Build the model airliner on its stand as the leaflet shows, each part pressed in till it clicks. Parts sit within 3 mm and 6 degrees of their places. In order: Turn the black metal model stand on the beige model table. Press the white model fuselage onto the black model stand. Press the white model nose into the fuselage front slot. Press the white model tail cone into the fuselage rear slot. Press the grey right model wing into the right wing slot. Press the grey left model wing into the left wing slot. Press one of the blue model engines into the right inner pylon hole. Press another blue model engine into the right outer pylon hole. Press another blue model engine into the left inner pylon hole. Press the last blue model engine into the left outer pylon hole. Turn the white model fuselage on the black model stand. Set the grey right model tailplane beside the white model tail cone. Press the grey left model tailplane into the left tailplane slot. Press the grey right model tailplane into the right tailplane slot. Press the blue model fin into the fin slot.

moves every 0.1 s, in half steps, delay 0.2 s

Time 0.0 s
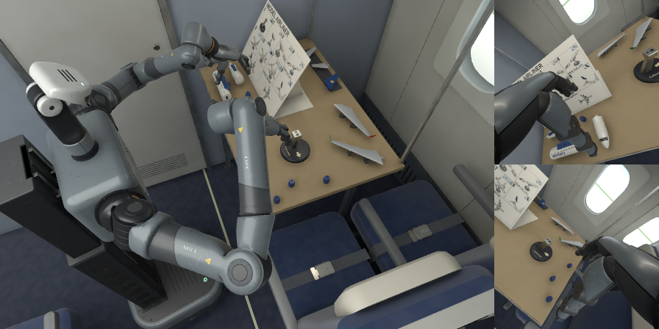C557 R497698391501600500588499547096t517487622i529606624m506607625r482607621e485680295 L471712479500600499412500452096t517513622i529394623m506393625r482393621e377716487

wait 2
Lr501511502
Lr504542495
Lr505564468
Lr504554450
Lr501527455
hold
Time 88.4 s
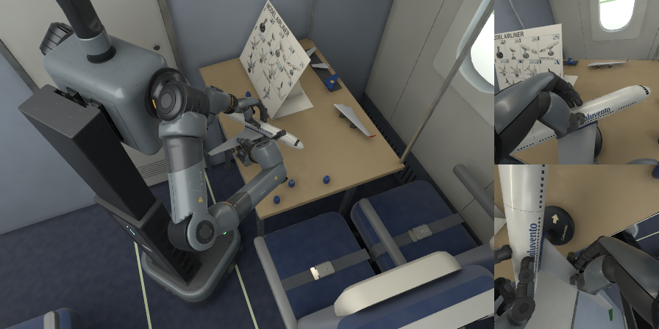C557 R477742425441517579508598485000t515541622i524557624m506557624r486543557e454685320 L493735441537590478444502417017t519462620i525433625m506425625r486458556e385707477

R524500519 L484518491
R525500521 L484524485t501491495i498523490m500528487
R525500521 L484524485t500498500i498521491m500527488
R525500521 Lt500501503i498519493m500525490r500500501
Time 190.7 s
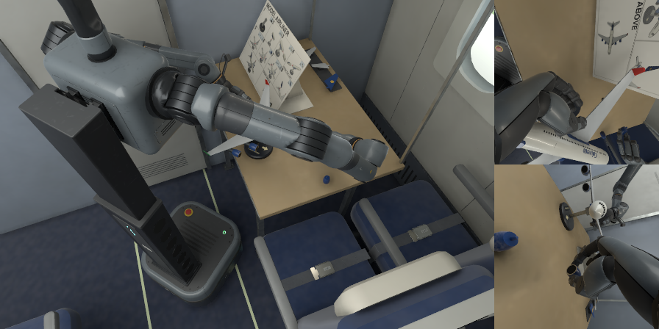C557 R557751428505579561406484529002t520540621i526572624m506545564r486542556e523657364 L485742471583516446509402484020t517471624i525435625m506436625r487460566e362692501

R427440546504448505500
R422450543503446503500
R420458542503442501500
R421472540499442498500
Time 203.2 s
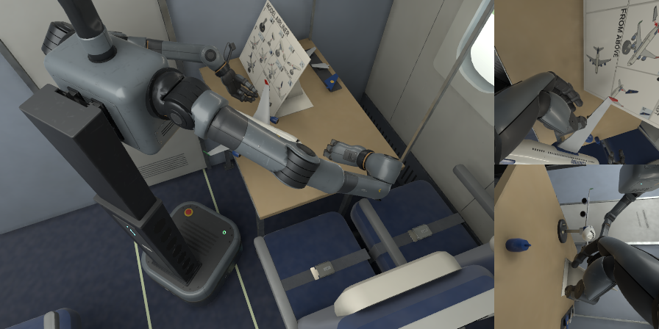C557 R560748411509565575405482526021t517520624i526572625m506544574r487540567e512671349 L488741485582516445510401486019t517471623i525435624m506435625r487460566e365691502

R470536453494538500500
R472526470496526499500
R482514485497512499500
hold
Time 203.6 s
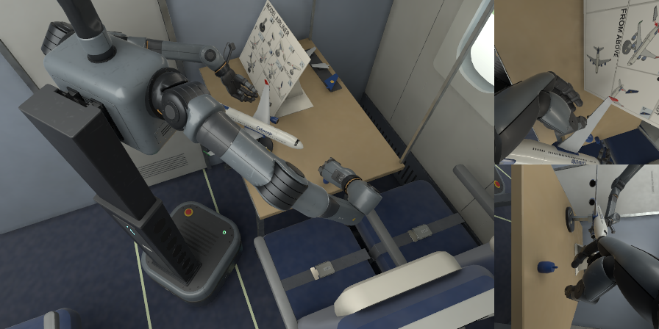C557 R556756400529568567417484553021t517520624i526572625m506544574r487540567e504666336 L488741485582516445510401486019t517471623i525435624m506435625r487460566e365691502

R500502500500500500500
hold
hold
hold
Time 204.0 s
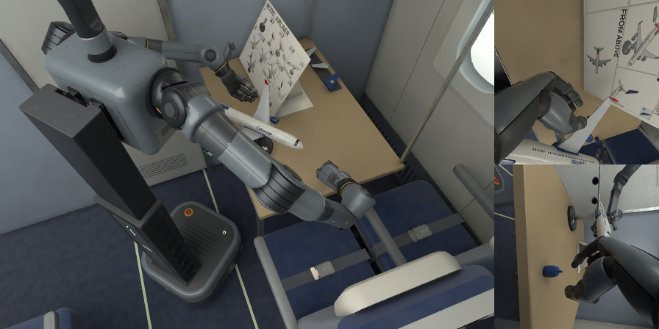C557 R555757399530569566417484554021t517520624i526572625m506544574r487540567e504665335 L488741485582516445510401486019t517471623i525435624m506435625r487460566e365691502

R490512497503500501500
R483526495
R486530497503500501500
R494526500
R499524504
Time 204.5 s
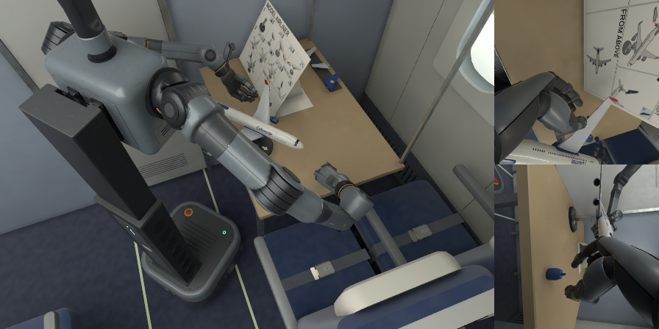C557 R553761398530568567418483554021t517520624i526572625m506544574r487540567e503669335 L488741485582516445510401486019t517471623i525435624m506435625r487460566e365691502

R501524504
R502522506
R501518504
R499510503
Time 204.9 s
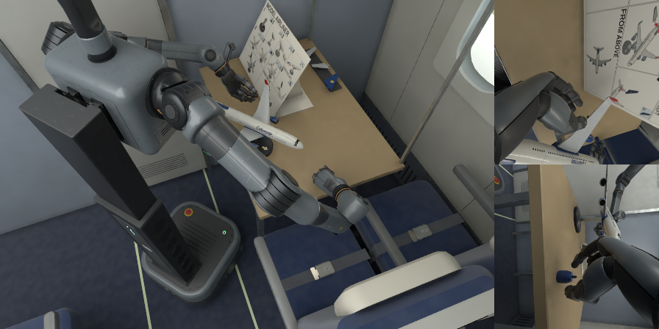C557 R553766399529568567418482554021t517520624i526572625m506544574r487540567e502674338 L488741485582516445510401486019t517471623i525435624m506435625r487460566e365691502

hold
hold
hold
Rt500505500i499496500
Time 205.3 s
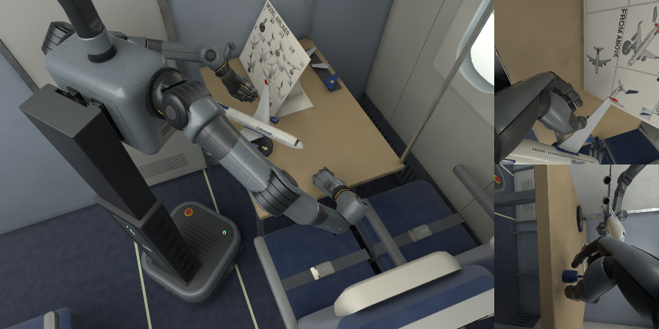C557 R553767400530568567418482554021t517520624i526572625m506544574r487540567e502676338 L488741485582516445510401486019t517471623i525435624m506435625r487460566e365691502

hold
Rt500505500
R500500500t500504500i500496500
Rt500504500i500496500
Rt500504500
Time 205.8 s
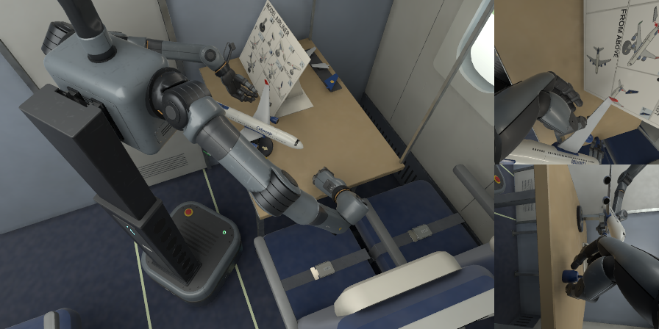C557 R553767400530568567418482554014t517525624i525568625m506544574r487540567e502676338 L488741485582516445510401486019t517471623i525435624m506435625r487460566e365691502

Rt500504500i500496500
Rt500501500i500499500
Rt501503499i500497499m500500498r500500498
Rm500500497r500500497
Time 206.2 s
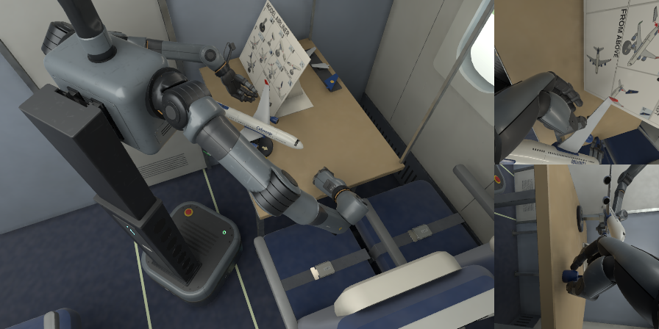C557 R553767400530568567418482554010t516528624i525565625m506544574r487540567e502676338 L488741485582516445510401486019t517471623i525435624m506435625r487460566e365691502

R500496500t501505499i500495499
R500488500m500500497r500500497
R500476500m500500497
R500464500r500501498
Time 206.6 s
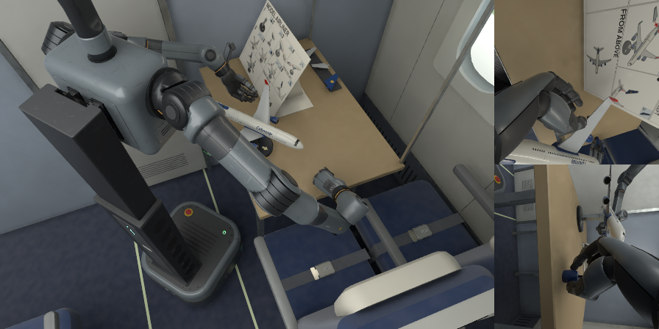C557 R553766400530568567418482554009t517529624i525565625m506544571r487540564e502675338 L488741485582516445510401486019t517471623i525435624m506435625r487460566e365691502

R499460498
R499462498
R500472500
hold
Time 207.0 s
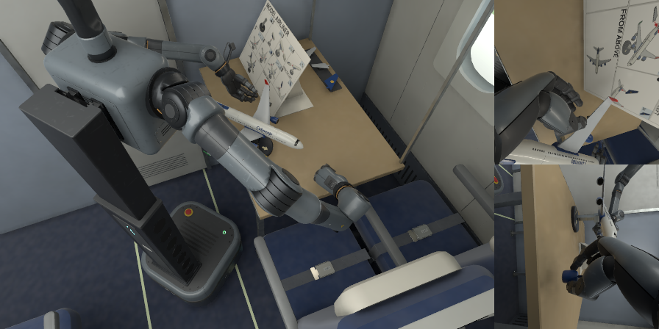C557 R553759400530568567418483554009t517529624i525565625m506544569r487541562e503667335 L488741485582516445510401486019t517471623i525435624m506435625r487460566e365691502

hold
hold
R499498503489498504500
R498496507476496511500
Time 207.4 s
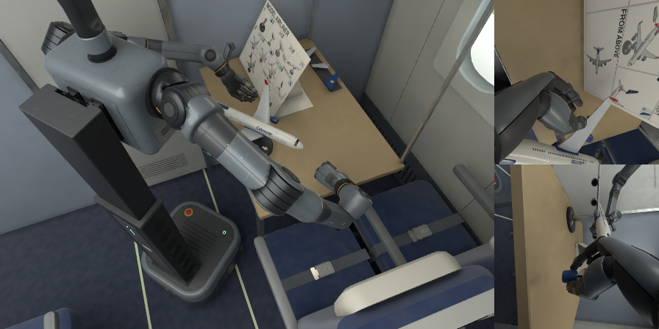C557 R553757400530568567418482554009t517529624i525565625m506544569r487541562e503666334 L488741485582516445510401486019t517471623i525435624m506435625r487460566e365691502

R497496516465494515500
R497498520456494518500
R496498525449494519500
R495500527447494519500
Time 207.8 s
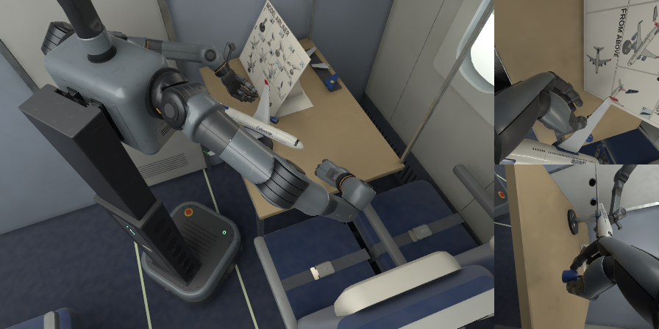C557 R552757402520585550417487555009t517529624i525565625m506544569r487541562e509658339 L488741485582516445510401486019t517471623i525435624m506435625r487460566e365691502

R494502530448494521500
R494504530448494521500
R494508530447494519500
R495512532447494519500
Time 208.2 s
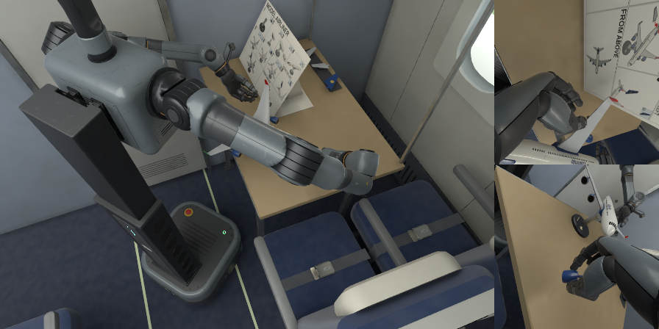C557 R551758407505599514416497554009t517529624i525565625m506544569r487541562e517657351 L488741485582516446510401486019t517471623i525435624m506435625r487460566e365691502

R495516532450494520500
R496518529452494520500
R496522525453494517500
R497524522459494515500
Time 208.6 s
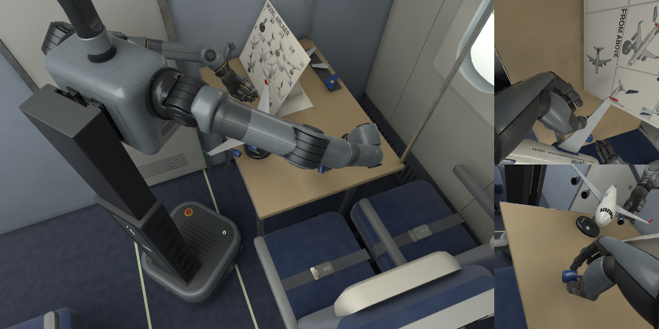C557 R549761411493598481414503551009t517529624i525565625m506544569r487541562e522668368 L488741485582516446510401486019t517471623i525435624m506435625r487460566e365691502

R497524516468496512500
R497520510477496508500
hold
R498504501
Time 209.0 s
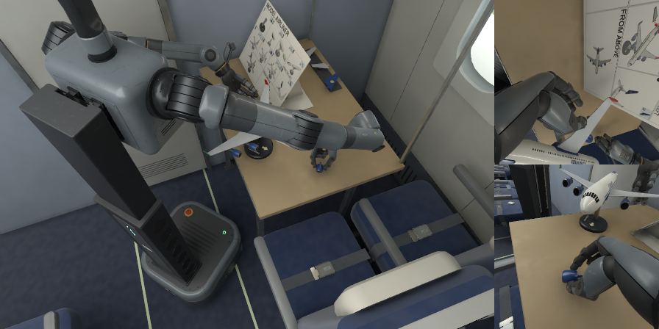C557 R549766414483587453412508546009t517529624i525565625m506544569r487541562e520678389 L488741486582516446510401486019t517471623i525435624m506435625r487460566e365691502

R499500498500500500500
hold
hold
R501506502
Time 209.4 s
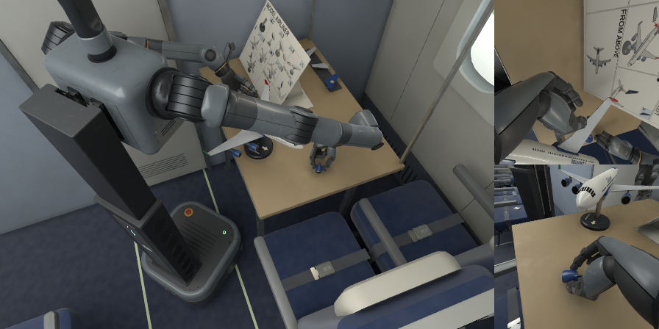C557 R548767414483586452411508546009t517529624i525565625m506544569r487541562e519679390 L488741485582516445510401486019t517471623i525435624m506435625r487460566e365691502

R500510500t500503499i500497499
R498508501t500501500i500499500
Rt500499500i500501500
Rt500499500i500501500
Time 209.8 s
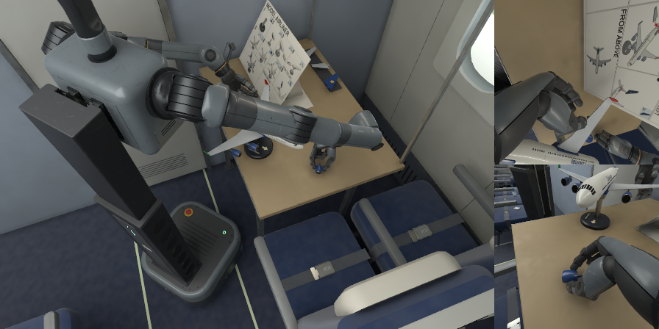C557 R548768414483586452411508546009t516529624i525565625m506544569r487541562e519681392 L488741485582516445510401486019t517471623i525435624m506435625r487460566e365691502

Rt500498500i500502500
Rt500497500i500503500
Rt501494500i501506500m500500501r500500501
Ri501504500m500500503r500499503
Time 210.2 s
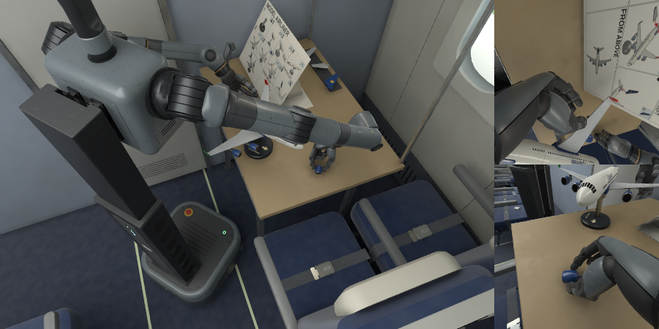C557 R548768414483586452411508546012t516527624i525567625m506544569r487541562e519681392 L488741485582516445510401486019t517471623i525435624m506435625r487460566e365691502

Rm500500504r500499504
Rm500500504
R499500498502500499500t500498500i500502500m500500503r500500502
R499498496511500496500t500498500
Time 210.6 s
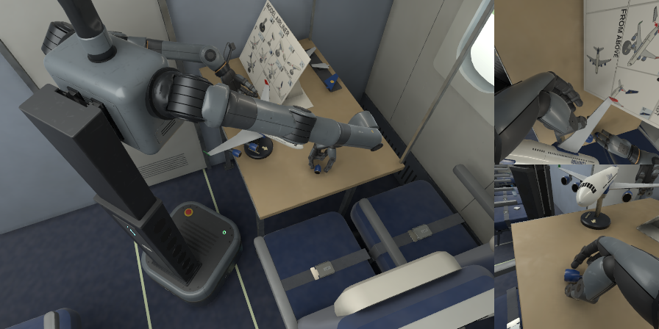C557 R548768414483586452411508546019t517522624i526571625m506544572r487540565e519681392 L488741485582516445510401486019t517471623i525435624m506435625r487460566e365691502

R498494494523502494500r500500501
R499490492537502491500
R498488490546502487500
R496486489552500485500
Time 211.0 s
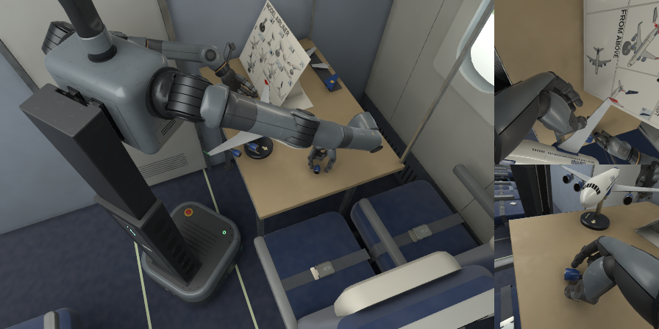C557 R548768414486592463412506547022t517520624i526573625m506543574r487540566e521675379 L488741486582516445510401486019t517471623i525435624m506435625r487460566e365691502

R494488489555500486500
R496490489555502486500
R498494488555502486500
R498496488554502484500
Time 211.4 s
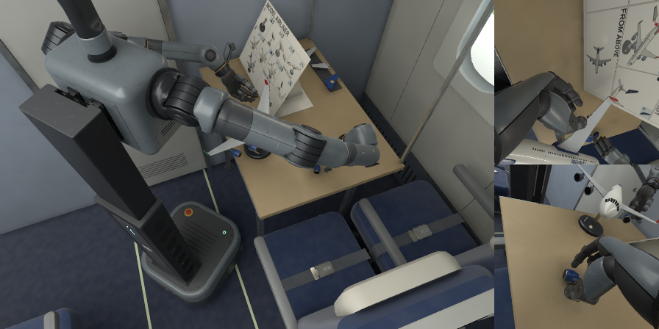C557 R548765413496600499412497547022t517520624i526573625m506543574r487540567e519668359 L488741485582516445510401486019t517471623i525435624m506435625r487460566e365691502

R498500490552502485500
R498502490552500485500
R497504491552500485500
R498504490548502487500
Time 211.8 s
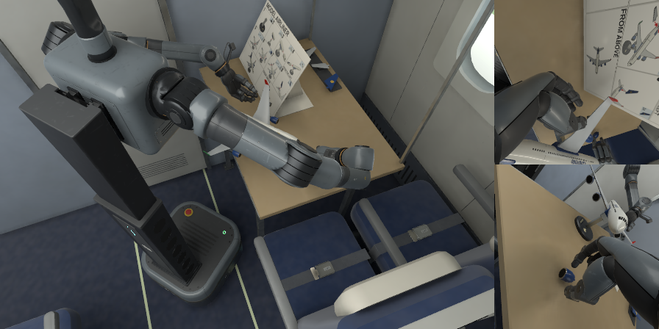C557 R548764412508590542411487544022t517520624i526573625m506543574r487540567e512668347 L488741485582516445510401486019t517471623i525435624m506435625r487460566e365691502

R499504492543502489500
R498504494534500489500
R499504496527500492500
hold
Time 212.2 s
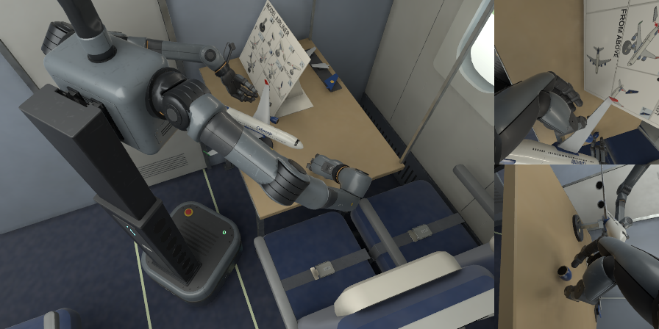C557 R548764411515574566410482540022t517520624i526573625m506543574r487540567e506676343 L488741485582516445510401486019t517471623i525435624m506435625r487460566e365691502

R498500501504500499500
hold
hold
R494506496499496498500i500499500
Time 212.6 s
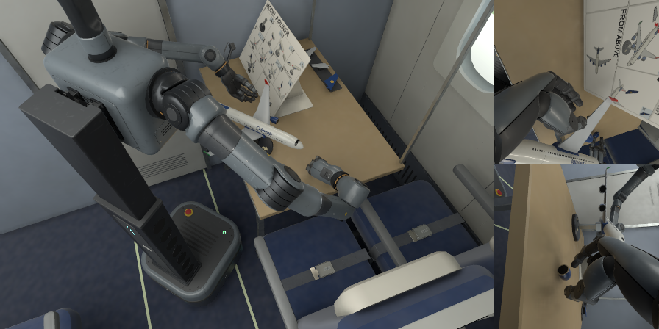C557 R548765411516567573410480539022t517520624i526573625m506543574r487540567e504678342 L488741485582516445510401486019t517471623i525435624m506435625r487460566e365691502

R488514491498494494500
R492516495499496496500t500501500
R497514497t500503500i500497500
R500512500t500505500i500495500
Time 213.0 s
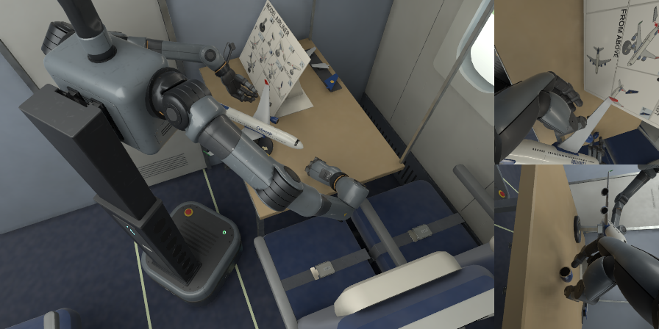C557 R546767410516567572408483536021t517520624i526572625m506543574r487540567e504678342 L488741485582516445510401486019t517471623i525435624m506435625r487460566e365691502

R500508500t500505500i500495500
Rt500504500i500495500
Rt500504500i500495500
R498500501t500504500i500495500
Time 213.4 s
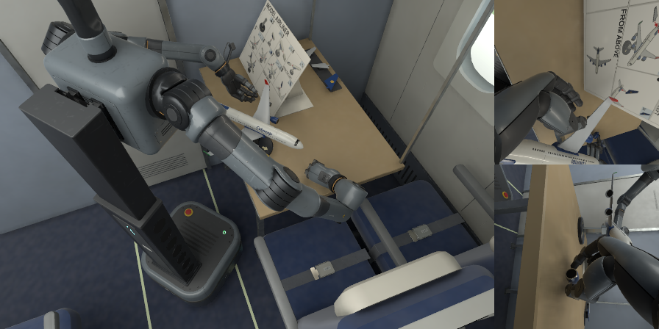C557 R546769409516567573408483536014t517525624i525568625m506543574r487540567e504680344 L488741485582516445510401486019t517471623i525435624m506435625r487460566e365691502

Rt500504500i500494500
R500500500t500509498i499490497
Rt503530488i497470485m500500498r500500498
Rt507548473i496455468m500500497r500500497
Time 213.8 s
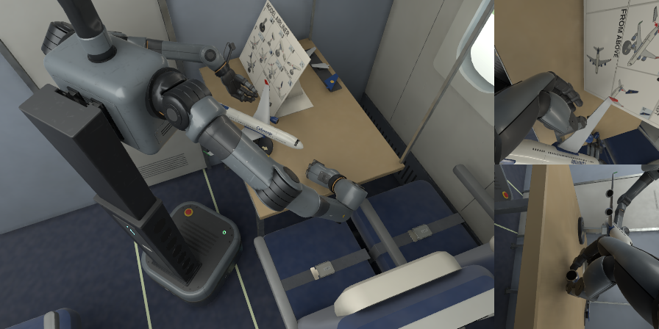C557 R546769410516567573408483536010t516527624i525563626m506543574r487540567e504680343 L488741485582516445510401486019t517471623i525435624m506435625r487460566e365691502

R500498500t510552466i496453462
R500490500t514552467i496452462m500500497r500500497
R500482500t519548469i496451461m500500497r500500497
R500470500t522543473m500500497
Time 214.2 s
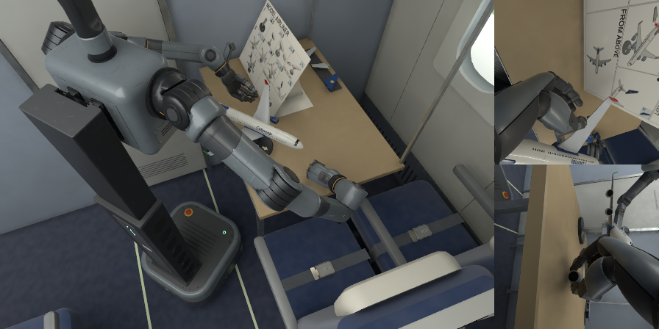C557 R546768410516567573408483536000t504537619i525562624m506544571r487540564e504679343 L488741485582516445510401486019t517471623i525435624m506435625r487460566e365691502

R497462499t523540474i496447459m500500497r500500497
R498460501
R500466500t523540473m500500497r500500497
R500480500
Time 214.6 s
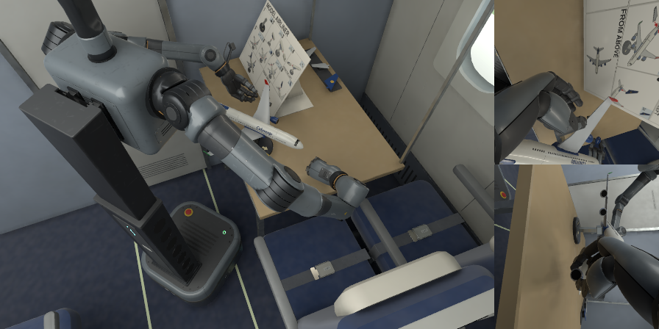C557 R546762410516567572408483536000t505539619i525565624m506544568r487540560e505673339 L488741485582516445510401486019t517471623i525435624m506435625r487460566e365691502

Rt523541473i496446458m500500497r500501498
R500500500502498499500
Rt521540473i497443456m500501498r500501499
R500500500500500500500
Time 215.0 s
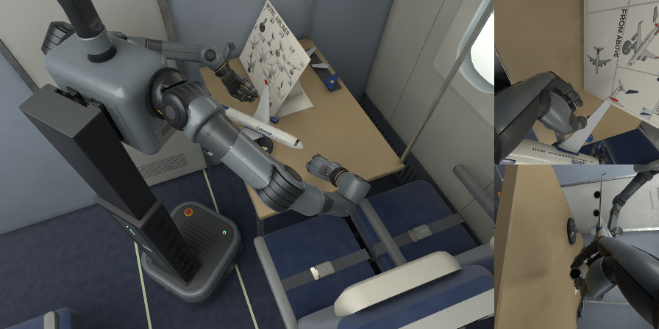C557 R546758410516567573408483536000t511539620i526569625m506544565r487541558e505671339 L488741485582516445510401486019t517471623i525435624m506435625r487460566e365691502

R503498503t516539474i497440455r500501499
R518498515i497439455 L502498499503500501500
R533496533t512538474i497439455r500501499
R541488560i497438455
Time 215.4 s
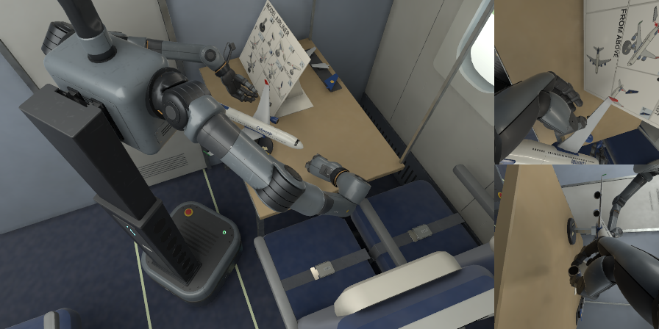C557 R547758410516567573408483536002t518540620i526572625m506545564r487542557e505672340 L488741485582516446510402486019t517471623i525435624m506435625r487460566e365691502

R535482583t509538475i497438455 L503500501
R519474598500496500500i497438455
R500470600499492498500
R485468599497476499500
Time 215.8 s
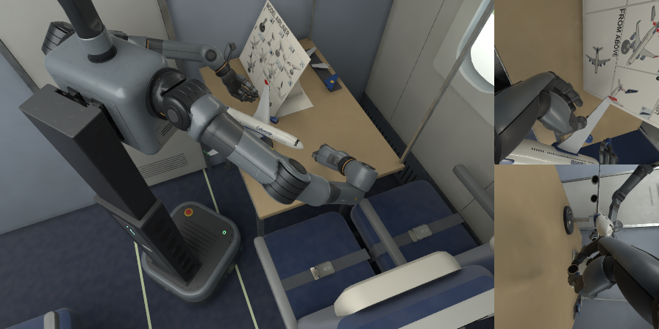C557 R554755424515567573408483535002t521540620i526573624m506545564r486543556e510676349 L489741485582517446511402485019t517471623i525435624m506435625r487460566e366691502

R477468594498458501500
R472472585498448501500
R465476579497446499500
R458478571497446499500t507537476i496438456
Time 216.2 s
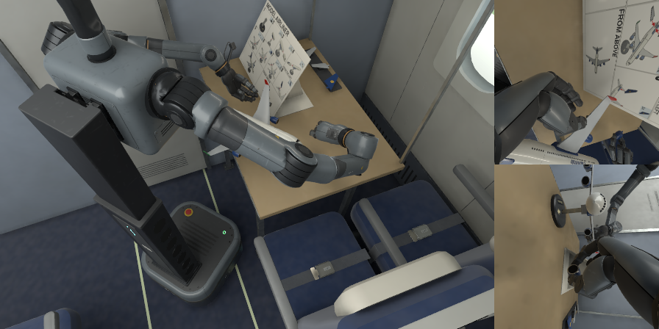C557 R550748445499567574402483514002t521540620i526573624m506545564r486543556e517678365 L488741485582517446511402485019t517471623i525435624m506435625r487460566e366691502

R453480564498446501500
R449482557498444501500
R445484552497444499500
R436488545497448499500
